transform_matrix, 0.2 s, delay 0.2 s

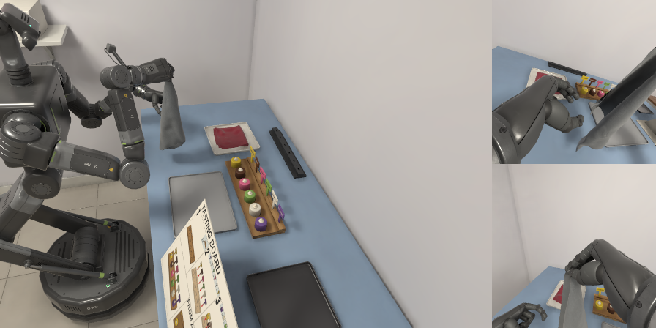R 464 12 1248, 35 70 -62, 88 -1 48, 0, tips 16 45 124, 25 48 125, 6 48 126, -10 43 56, -22 42 51. L 457 128 1011, 20 -87 -45, -98 -18 -9, 34, tips 15 -22 124, 24 -71 126, 6 -71 125, -10 -40 66, -21 -39 60. Base. Camera 428 -1091 1770, 24 72 -66, 96 -26 7
right matrix: -0.326 0.878 0.352 0.464 0.716 -0.014 0.698 0.012 0.618 0.479 -0.624 1.248; gripper: 0.000; thumb: 0.016 0.045 0.124; index: 0.025 0.048 0.125; middle: 0.006 0.048 0.126; ring: -0.010 0.043 0.056; little: -0.022 0.042 0.051
left matrix: -0.001 -0.980 0.200 0.457 -0.455 -0.178 -0.873 0.128 0.891 -0.092 -0.445 1.011; gripper: 0.034; thumb: 0.015 -0.022 0.124; index: 0.024 -0.071 0.126; middle: 0.006 -0.071 0.125; ring: -0.010 -0.040 0.066; little: -0.021 -0.039 0.060
base: 0.000 0.000 0.000

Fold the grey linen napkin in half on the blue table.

right matrix: -0.324 0.878 0.352 0.464 0.716 -0.016 0.698 0.011 0.618 0.478 -0.624 1.248; gripper: 0.001; thumb: 0.020 0.078 0.105; index: 0.018 0.031 0.117; middle: 0.004 0.031 0.114
left matrix: 0.100 -0.970 0.223 0.449 -0.397 -0.244 -0.885 0.117 0.912 0.000 -0.409 1.008; ring: -0.010 -0.040 0.065
